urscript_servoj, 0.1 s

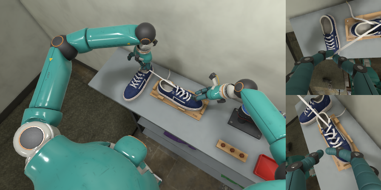R joints 90 56 -90 80 131 -53 56, 533 -101 939, 0 58 -81, 87 -40 -29, 30, tips 0 -32 145, 12 -8 133, -12 37 146. L joints 94 51 -71 90 -89 103 -44, 495 185 1024, 0 20 -98, -22 -96 -19, 30, tips 0 7 144, 12 -7 146, -12 -72 147. Torso joints 484. Base. Camera 144 -131 1693, 31 31 -90, 54 -84 -10
servoj([1.5691, 0.9722, -1.5660, 1.4036, 2.2855, -0.9204, 0.9760]) # right
rq_move(195) # right
set_thumb([0.000, -0.032, 0.145]) # right
set_index([0.012, -0.008, 0.133]) # right
set_middle([-0.012, 0.037, 0.146]) # right
servoj([1.6470, 0.8908, -1.2405, 1.5638, -1.5615, 1.7922, -0.7763]) # left
rq_move(195) # left
set_thumb([0.000, 0.007, 0.144]) # left
set_index([0.012, -0.007, 0.146]) # left
set_middle([-0.012, -0.072, 0.147]) # left
set_torso([0.484])
set_base([0.000, 0.000, 0.0000])

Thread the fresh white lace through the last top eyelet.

rq_move(196) # right
set_middle([-0.012, 0.038, 0.146]) # right
servoj([1.6483, 0.9026, -1.2372, 1.5698, -1.5571, 1.7973, -0.7811]) # left
rq_move(197) # left
set_thumb([0.000, 0.006, 0.145]) # left
set_index([0.012, -0.006, 0.146]) # left
set_base([0.000, 0.000, -0.0001])
